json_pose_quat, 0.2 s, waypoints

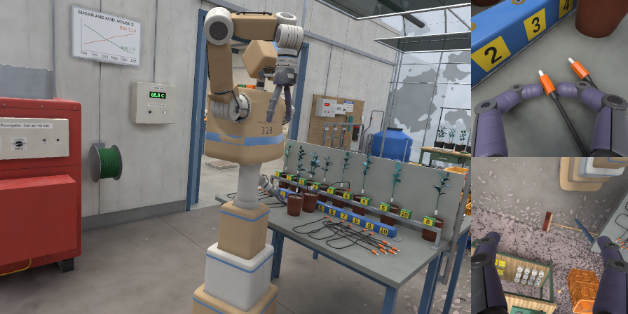R 273 -365 582, 0 0 -100, 0 100 0, 126, tips 0 -74 146, 0 74 147. L 7 549 3, 74 35 -57, 43 -90 1, 15, tips 0 16 130, 0 -16 130. Base. Camera 648 -1255 625, -49 85 -18, 85 52 9
{"right": {"position": [0.273, -0.365, 0.582], "rotation": [0.000, 0.000, -1.000, -0.001], "gripper": 0.126, "thumb": [0.000, -0.074, 0.146], "index": [0.000, 0.074, 0.147]}, "left": {"position": [0.007, 0.549, 0.003], "rotation": [0.099, -0.865, -0.196, -0.450], "gripper": 0.015, "thumb": [0.000, 0.016, 0.130], "index": [0.000, -0.016, 0.130]}, "base": [0.000, 0.000, 0.000]}

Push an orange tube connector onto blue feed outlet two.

{"right": {"position": [0.274, -0.365, 0.582]}, "left": {"position": [0.007, 0.549, 0.002], "gripper": 0.009, "thumb": [0.000, 0.013, 0.130], "index": [0.000, -0.011, 0.130]}}
